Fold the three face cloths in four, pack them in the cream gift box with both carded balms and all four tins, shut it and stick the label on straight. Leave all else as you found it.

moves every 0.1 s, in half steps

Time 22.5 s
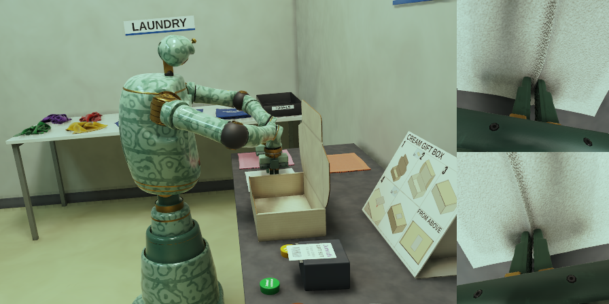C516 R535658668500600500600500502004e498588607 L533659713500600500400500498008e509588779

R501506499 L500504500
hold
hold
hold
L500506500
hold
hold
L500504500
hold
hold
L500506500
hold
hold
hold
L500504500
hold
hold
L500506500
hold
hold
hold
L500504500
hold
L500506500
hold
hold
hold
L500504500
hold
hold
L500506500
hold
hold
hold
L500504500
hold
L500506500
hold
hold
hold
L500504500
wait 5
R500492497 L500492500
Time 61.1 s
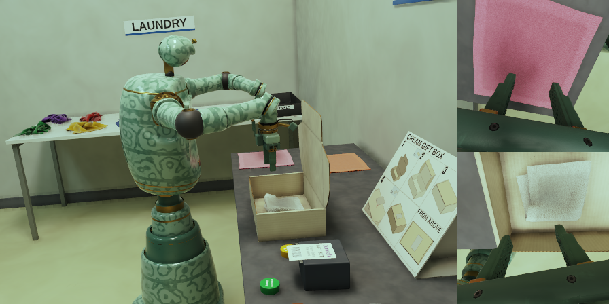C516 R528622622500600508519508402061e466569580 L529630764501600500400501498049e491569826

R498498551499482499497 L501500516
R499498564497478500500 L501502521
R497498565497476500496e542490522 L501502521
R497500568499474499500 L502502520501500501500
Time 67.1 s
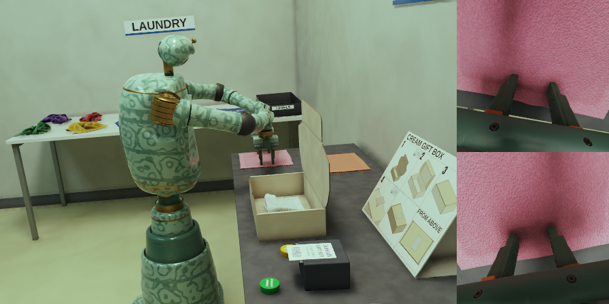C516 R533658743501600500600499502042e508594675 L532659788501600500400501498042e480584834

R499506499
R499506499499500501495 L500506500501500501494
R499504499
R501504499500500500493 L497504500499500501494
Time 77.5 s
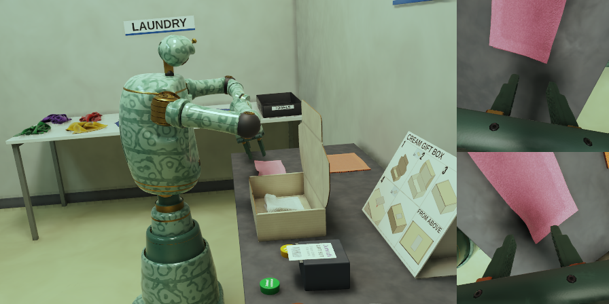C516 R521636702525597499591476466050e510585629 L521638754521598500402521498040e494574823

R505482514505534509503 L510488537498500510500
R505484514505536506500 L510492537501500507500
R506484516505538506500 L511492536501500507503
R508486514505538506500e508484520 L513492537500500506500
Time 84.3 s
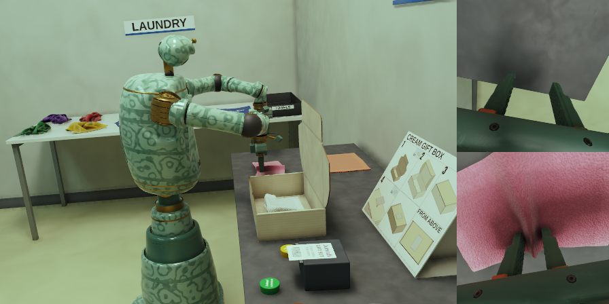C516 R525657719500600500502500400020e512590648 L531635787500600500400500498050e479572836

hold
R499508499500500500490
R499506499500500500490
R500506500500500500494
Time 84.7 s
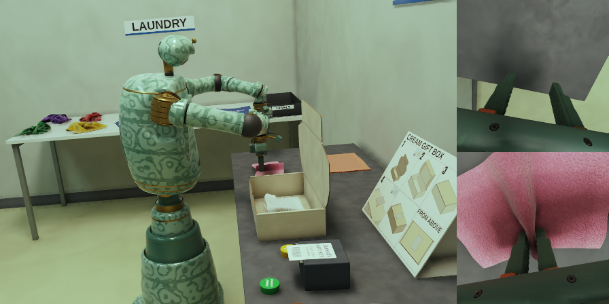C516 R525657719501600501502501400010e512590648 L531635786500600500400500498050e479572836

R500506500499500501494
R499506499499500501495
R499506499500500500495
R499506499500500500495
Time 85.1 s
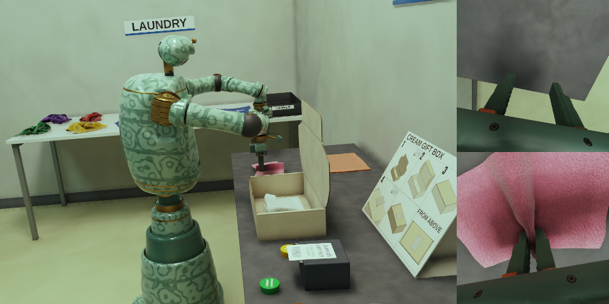C516 R525657719501600500502500400010e512590648 L531635786500600500400500498050e479572836

hold
hold
R500486500
R500472500
R500462500
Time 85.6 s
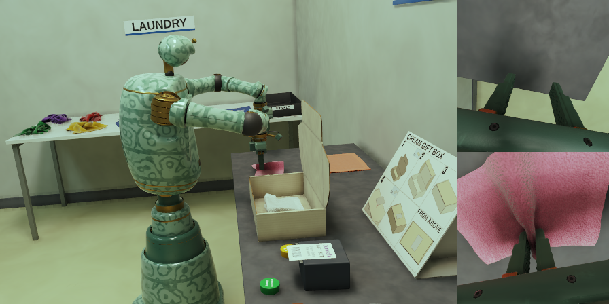C516 R525655719500600500502500400010e513588648 L531635786500600500400500498050e479572836

R500456503
R498450504
R498446507
R500444508501500501500
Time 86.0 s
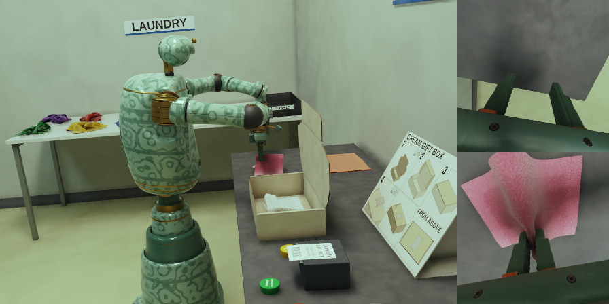C516 R525645720500600500502500400010e514581648 L531635786500600500400500498050e479571836

R499442514504500502500
R498446518506500500500
R499448523507500499500
R499452525507500499500
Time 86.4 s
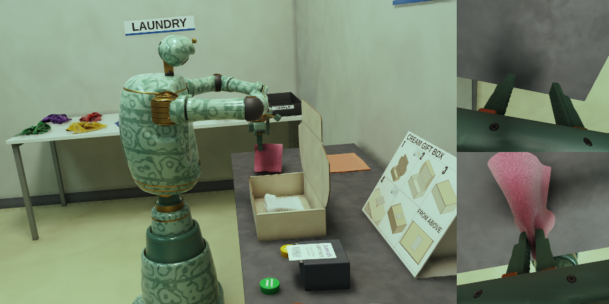C516 R525633724500600504502504400010e515574649 L531635786500600500400500498050e479571836

R499456525506500500500
R499462525506500500500
R499468523506500500500
R499480514e500500506
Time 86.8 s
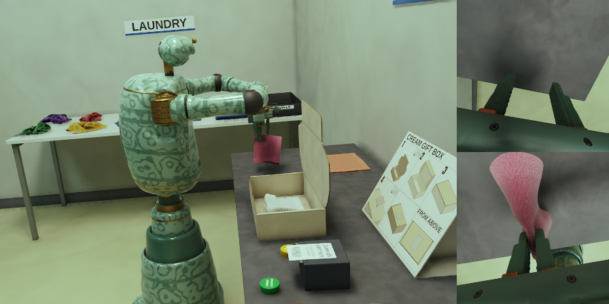C516 R525625729500600508502508400009e515569652 L531635787500600500400500498050e479571836

hold
hold
hold
hold
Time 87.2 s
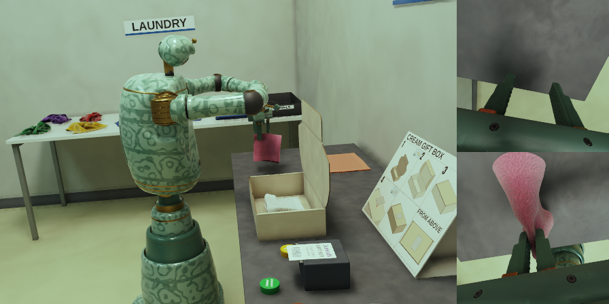C516 R525624729500600508502508400009e515570653 L531635786500600500400500498050e479572836

hold
hold
hold
hold
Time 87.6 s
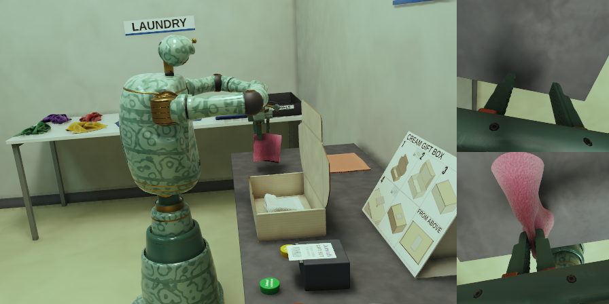C516 R525624729500600508502508400009e515570653 L531635786500600500400500498050e479571836

hold
hold
hold
hold
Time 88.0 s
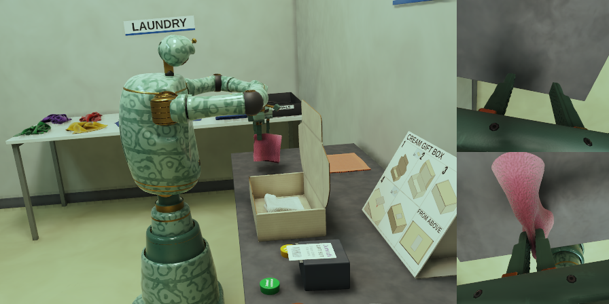C516 R525624729500600508502508400009e515570653 L531635786500600500400500498050e479572836

hold
hold
hold
hold
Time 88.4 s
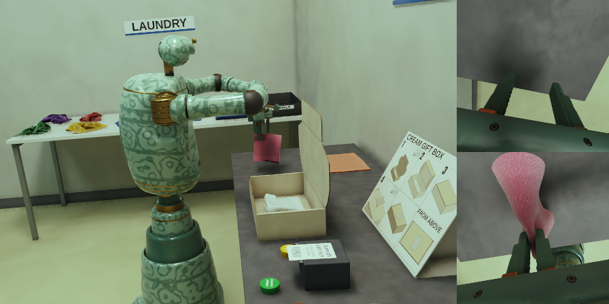C516 R525624729500600508502508400009e515570653 L531635786500600500400500498050e479572836

hold
R497500500503500500500
R499508499511500500500
R499518499517500501500
R499522496521500499500
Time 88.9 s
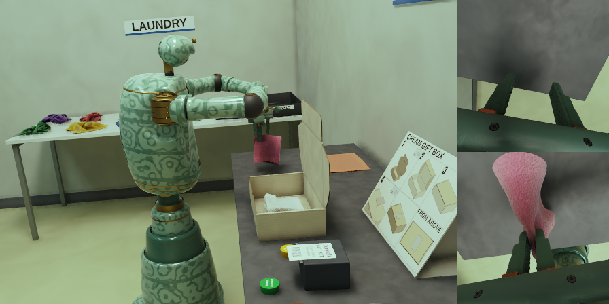C516 R525626729500599514502514401009e515573649 L531635787500600500400500498050e479572836

R497520494523500501500
R497518494524500502500
R499518493523500501500
R499516490521500499500
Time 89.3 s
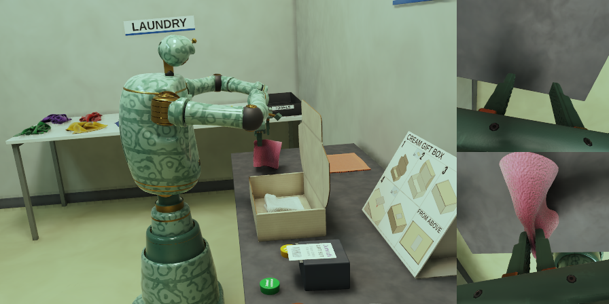C516 R525630728499595530501530405009e513583640 L531635786500600500400500498050e479572836

R499514487516500499500
R498512483513500499500
R499514479511500500500
R498512474510500502500
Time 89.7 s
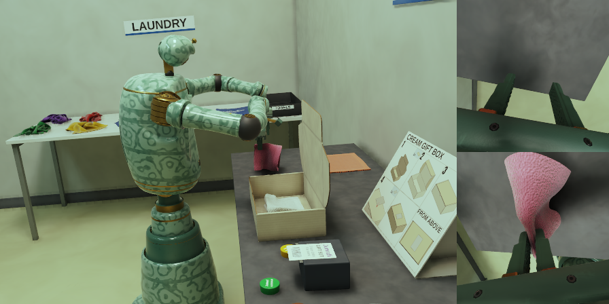C516 R525633725500592539502539408009e510589632 L531635787500600500400500498050e479572836

R498510472510500502500
R500510470511500500500
R500510467511500500500
R500510467511500500500
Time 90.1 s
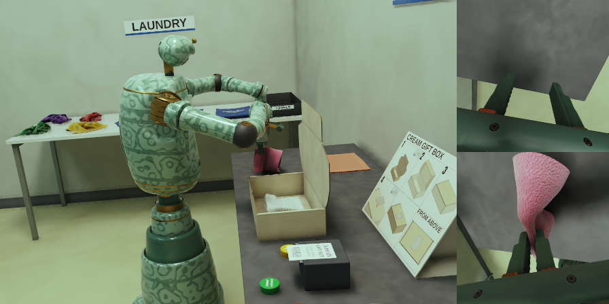C516 R525636718499589546501546411009e506593623 L531635786500600500400500498050e479572836

R498512469511500500500
R498514469510498499500
R500516467508500500500
R498516469506500500500
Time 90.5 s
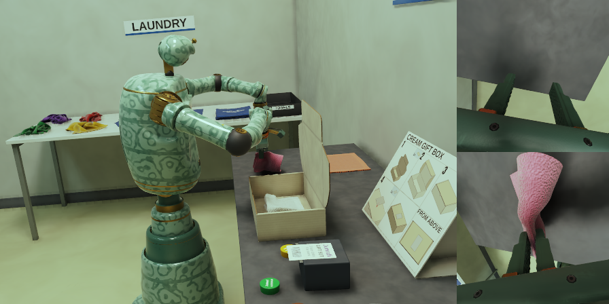C516 R525639711499586552502552414009e500597615 L531635786500600500400500498050e479572836

R498516469506500500500
R500516470506500500500
R501516469506500500500
R500516470506500500500
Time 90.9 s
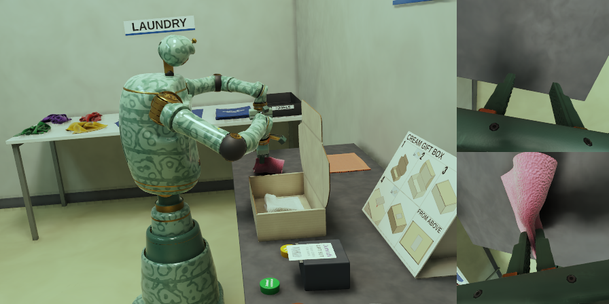C516 R525642705499584555501555416009e495599609 L531635786500600500400500498050e479572836

R500516470506500500500
R500516473506500500500
R500516473
R498514474503500500500
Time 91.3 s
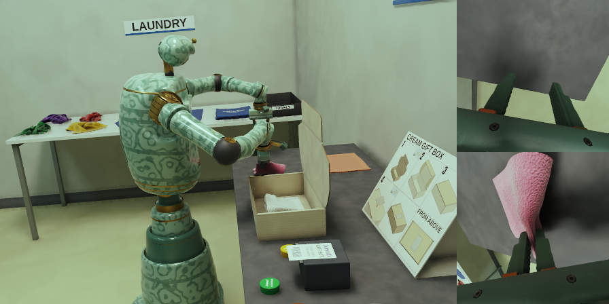C516 R525646699499582557501557418009e490600604 L531635786500600500400500498050e479572836

R498516474
R500516476
R499514479
R499514479
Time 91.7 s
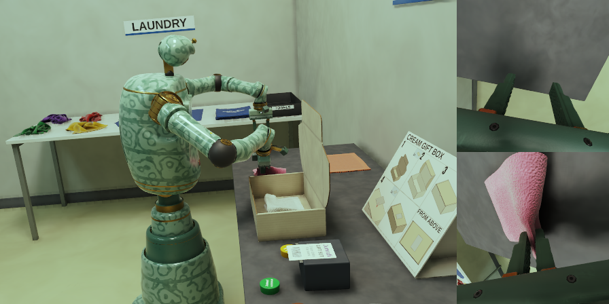C516 R525650694499582557501557418009e487601600 L531635786500600500400500498050e479572836

R499514479
R501514480
R501512480
R499512482
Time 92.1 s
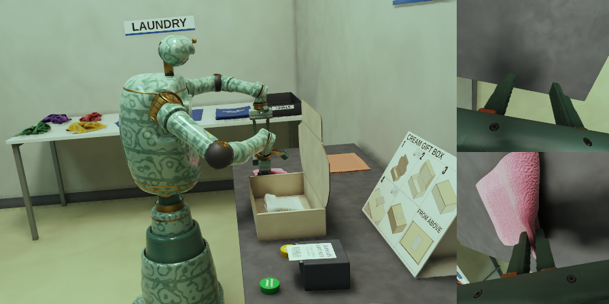C516 R525653689499582557501557418009e484601598 L531635786500600500400500498050e479572836

R499512484
R499508490
hold
hold
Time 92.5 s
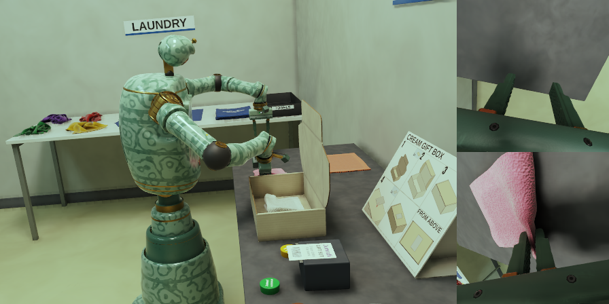C516 R525654687499582558501558418009e482601597 L531635786500600500400500498050e479572836

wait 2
R499498499500500500510
R499496499500500500517
R500496497
R500496497
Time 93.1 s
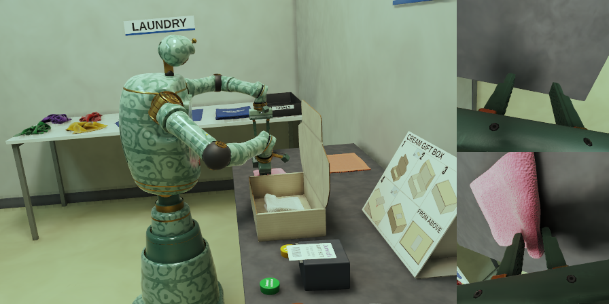C516 R525654687499582558501558418026e482601597 L531635786500600500400500498050e479572836

hold
hold
hold
R499482490500500500507
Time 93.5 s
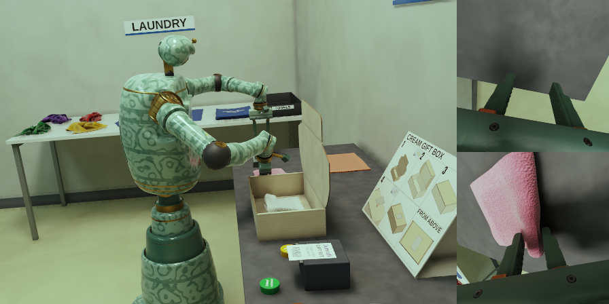C516 R525654686499582558501558418026e482601597 L531635786500600500400500498050e479572836

R498462480497500500513
R499454482492500500500
R500454492483500499519
R500454506475498499500
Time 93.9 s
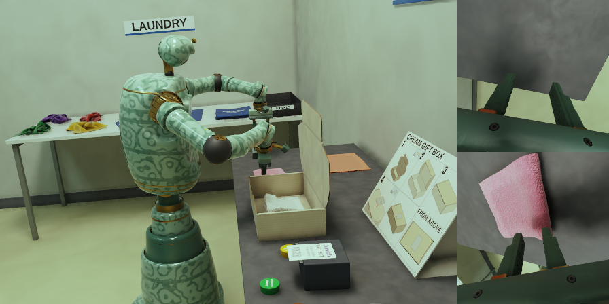C516 R525644683499586550501550414027e483595595 L531635786500600500400500498050e479572836

R500452511470498500525
R501454516467500500500
R501458518466500499503
R502464523466500499500
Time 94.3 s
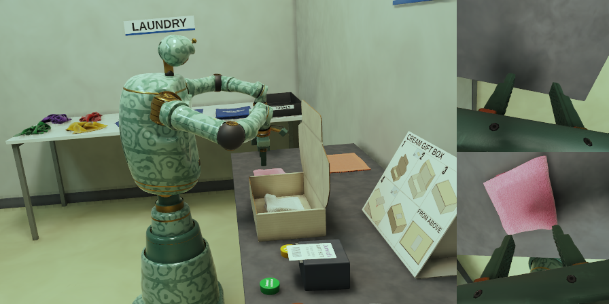C516 R525635687499596529502529404054e495587603 L531635786500600500400500498050e479571836

R502470526468500497503
R502476528470500497500
R502480531472500499503
R503486533476500500500
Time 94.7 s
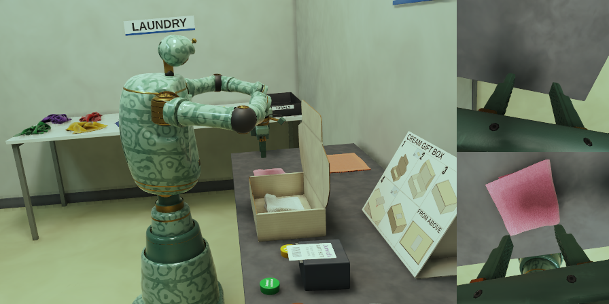C516 R526630693500600507502507400060e506577617 L531635786500600500400500498050e479571836

R503490530479500501500
R502494517
R500498506496500498500
hold
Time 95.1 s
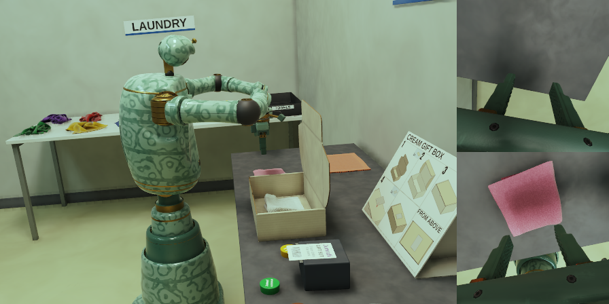C516 R526630696500600500502500400060e510573625 L531635786500600500400500498050e479572836

hold
R507528502501496501503
R514558503501492501504e498552507
R518574502501490501500e495564507
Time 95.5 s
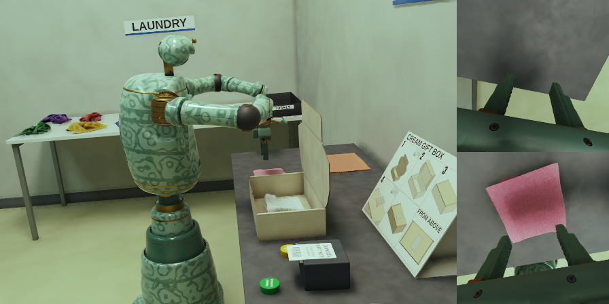C516 R528638697499600500505500400064e510578626 L531635787500600500400500498050e479572836

R517572501500490500500e494558508
R517570501500492500500
R515566502501492499500
R510542502
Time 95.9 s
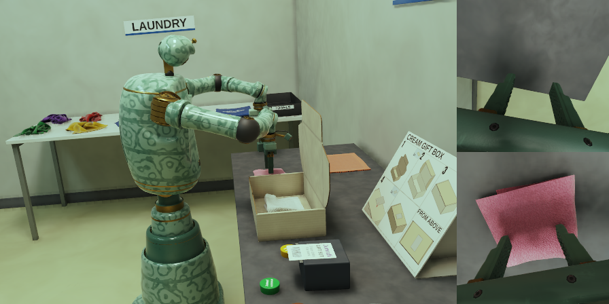C516 R532652697499600500511500401064e509589628 L531635786500600500400500498050e479572836

R503516500501498499503
hold
hold
hold
hold
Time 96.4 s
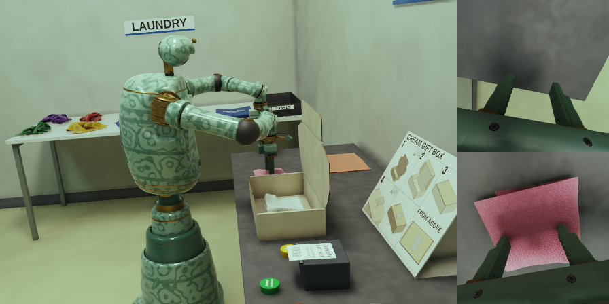C516 R532653697499600501512501401067e508591628 L531635786500600500400500498050e479572836

hold
R499502499
R499506499
R500508500
R499506501
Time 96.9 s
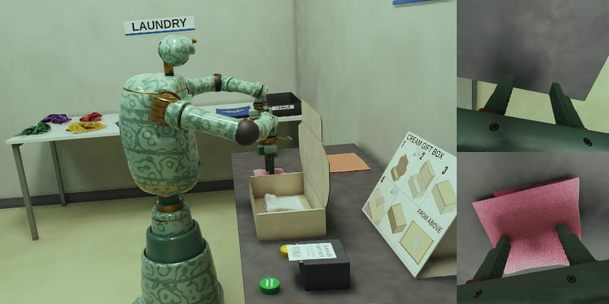C516 R532654697499600501512501401067e508591628 L531635786500600500400500498050e479572836

R499506501500500500497
R497506500500500500496
R499506499500500500508
R499506499500500500503
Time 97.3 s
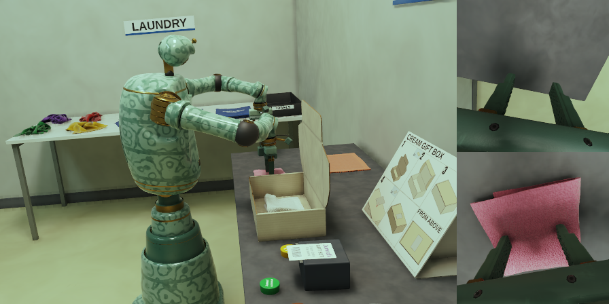C516 R532655697500600501512501401066e508592628 L531635786500600500400500498050e479572836

R500506500
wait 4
R499504499
hold
R500504500500500500492
R500506500
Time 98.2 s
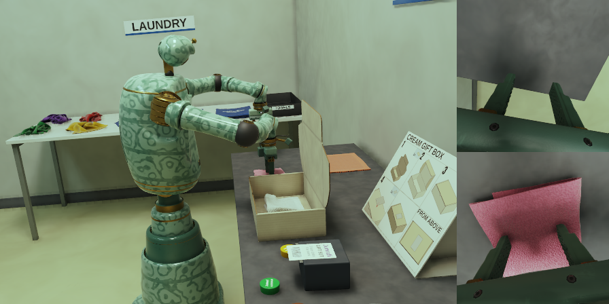C516 R532656697500600501512501401060e508592629 L531635786500600500400500498050e479572836

hold
hold
R499504499500500500494
hold
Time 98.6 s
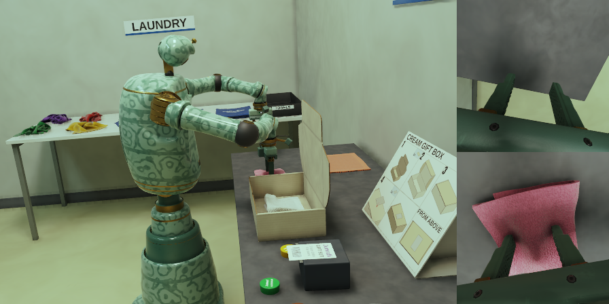C516 R532656697500600501512501401053e508593629 L531635786500600500400500498050e479572836

R499506499
hold
R497506500499500501494
hold
R499504499500500500500
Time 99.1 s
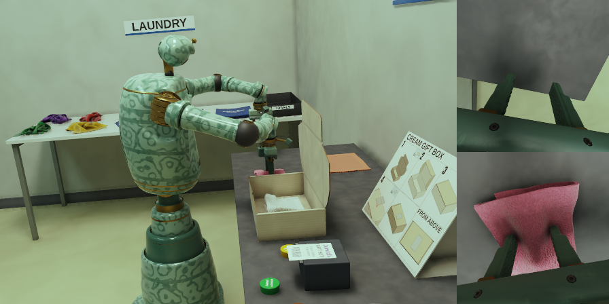C516 R532656697499600500512500401048e508593629 L531635786500600500400500498050e479572836

R499506499
R499506499500500500493
hold
hold
hold
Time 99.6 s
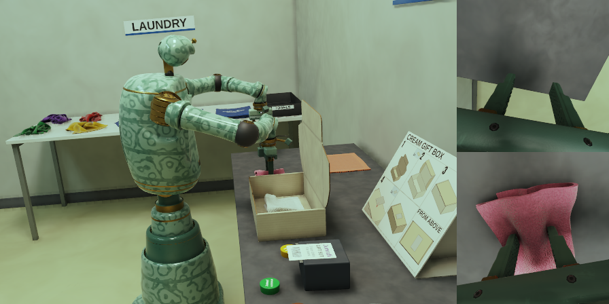C516 R532656697500600501512501401041e508593629 L531635786500600500400500498050e479572836

R499506499500500500493
hold
hold
hold
R499506499499500501493
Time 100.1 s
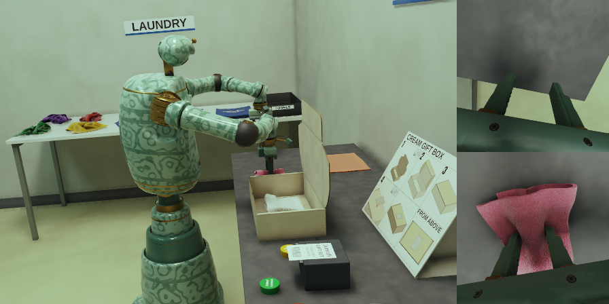C516 R532656697500600501512501401036e508593629 L531635786500600500400500498050e479572836

hold
R499506499500500500500
hold
R499506499500500500492
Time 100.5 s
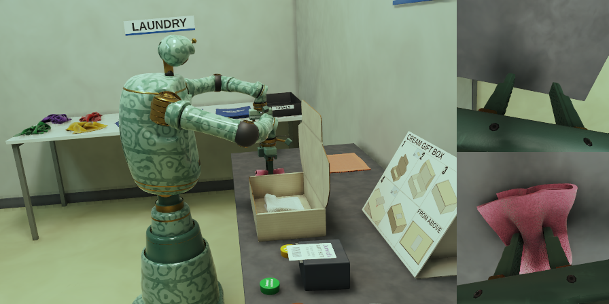C516 R532656697500600501512501401031e508593629 L531635786500600500400500498050e479572836

hold
hold
hold
R499506499500500500490
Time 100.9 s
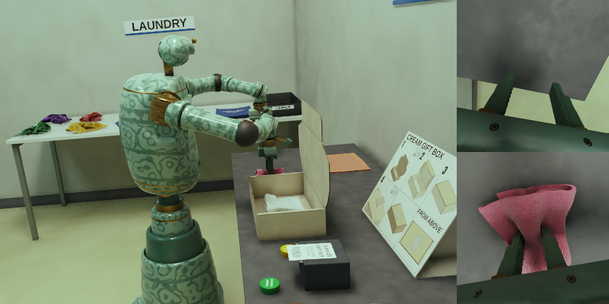C516 R532656697500600501512501401022e508593629 L531635786500600500400500498050e479572836

R499506499500500500490
R499506499499500501490
R499506499499500501490
R499506499500500500490
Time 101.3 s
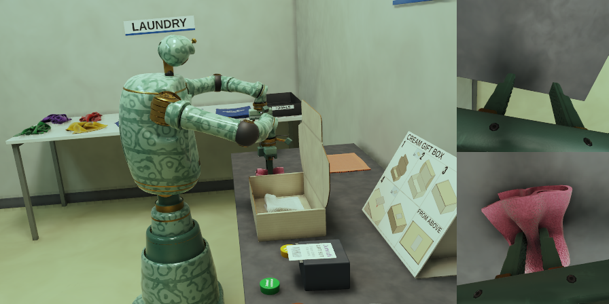C516 R532655697500600500512500401019e508592629 L531635787500600500400500498050e479572836

R499508499500500500490
R500508497500500500491
hold
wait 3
R499478499
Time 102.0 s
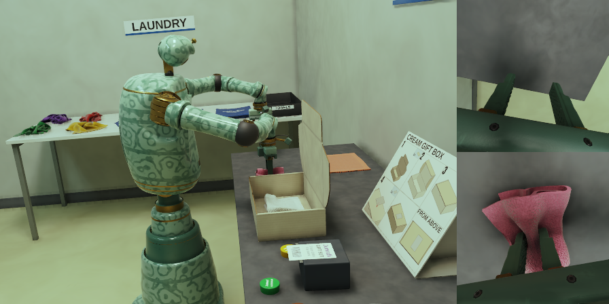C516 R532655697500600500512500401019e508592629 L531635786500600500400500498050e479572836

R497456497
R499446496499500501491
R499442496499500501491
R499440496500500500492
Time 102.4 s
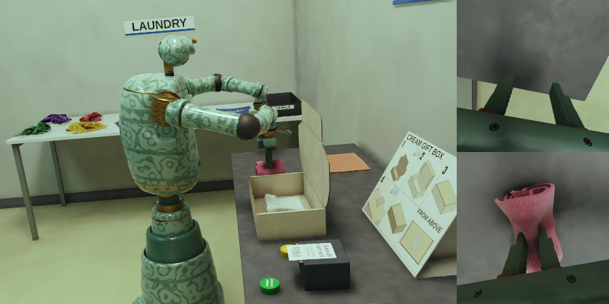C516 R532645697500600500512500401017e509585628 L531635786500600500400500498050e479572836

R497442494
R498446491
R499448490
R499448482501502501500
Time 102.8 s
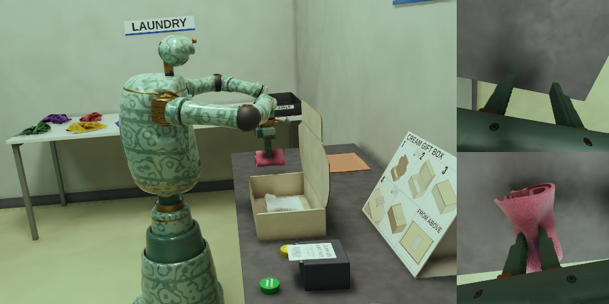C516 R532633695500600500512500401017e510577625 L531635786500600500400500498050e479572836

R500448470
R500448456500502500500
R500448443e479472454
R500452432499502501500e474476448
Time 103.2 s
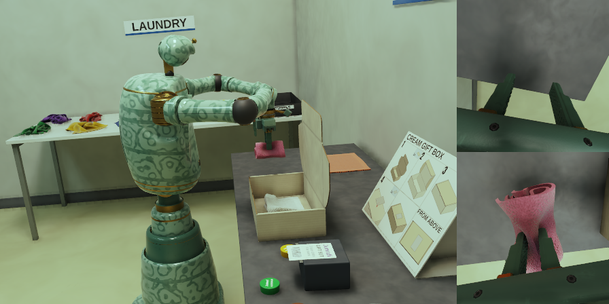C516 R532623686500600501510501401017e507570617 L531635786500600500400500498050e479571836

R500458424e467480441
R500468421499502501500
R502478419500504500500
R501490418
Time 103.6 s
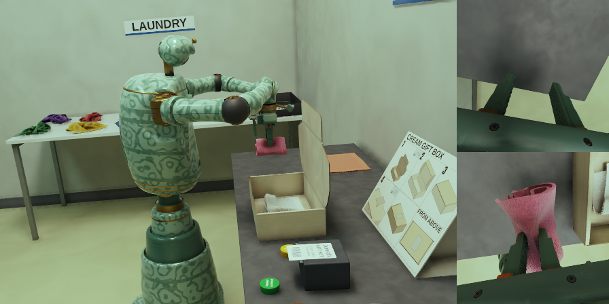C516 R532615670500600501509501400017e499567605 L531635786500600500400500498050e479572836

R501498418499502501500
R502500417499502501500
R502500414500504500500
R502500411500504500500
